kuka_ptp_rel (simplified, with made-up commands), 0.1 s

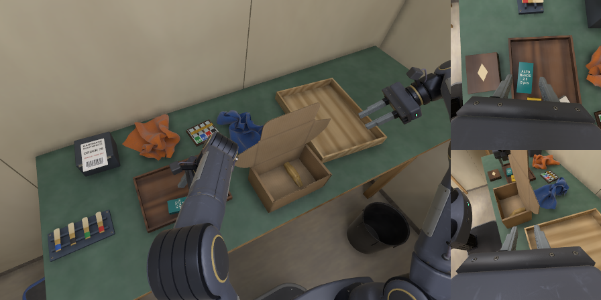R joints 13 31 -45 61 51 107 60, 480 -410 211, 23 73 -64, 95 -30 0, 34. L joints -18 45 4 79 128 -79 122, 549 163 81, 10 49 -87, 98 -19 0, 57. Torso joints 424. Base. Camera 205 203 778, 51 -26 -82, -43 -90 1

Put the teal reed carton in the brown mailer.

L: PTP_REL {A1 1.00, A2 0.39, A3 -0.42, A4 0.78, A5 -0.59, A6 1.65, A7 0.16}
L: GRIP(53.9)
